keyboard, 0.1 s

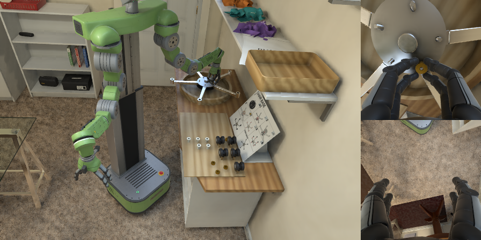R -334 1002 715, 0 100 0, 98 0 -19, 126, tips 18 -74 147, 18 74 147, -18 74 147, -18 -74 147. L 343 1099 1765, 0 100 -1, 86 0 51, 9, tips 19 13 147, 18 -12 147, -18 -12 147, -18 13 147. Base. Camera 1978, 5 65 76, 100 -7 0

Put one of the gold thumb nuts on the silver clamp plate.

L> w1 q12 x1
